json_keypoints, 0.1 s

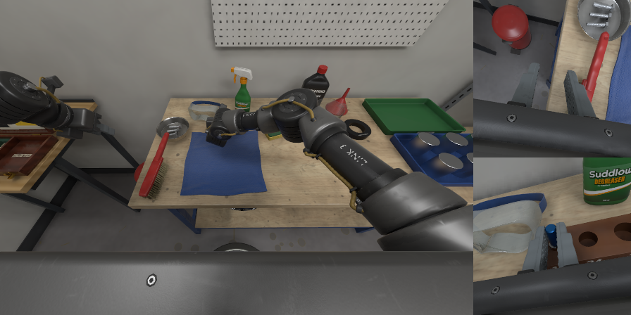R 726 72 955, 94 1 -35, 0 -100 0, 13. L 480 421 1103, 48 0 -88, -1 -100 0, 34. Base. Head 0 54. Camera 123 1 1460, 58 0 -81, 0 -100 0
{"right": {"points": [613.5, 71.6, 997.4, 725.8, 88.8, 955.4, 726.0, 55.8, 955.3]}, "left": {"points": [422.4, 420.9, 1208.7, 479.4, 393.5, 1103.2, 479.9, 447.7, 1103.3]}, "base": [0.0, 0.0, 0.000], "head": [-0.001, 0.951]}

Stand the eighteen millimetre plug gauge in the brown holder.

{"right": {"points": [614.0, 71.5, 997.3, 726.3, 97.9, 955.1, 726.5, 45.7, 955.1]}, "left": {"points": [422.6, 420.4, 1208.8, 479.6, 393.1, 1103.3, 480.0, 447.3, 1103.4]}, "head": [0.002, 0.951]}
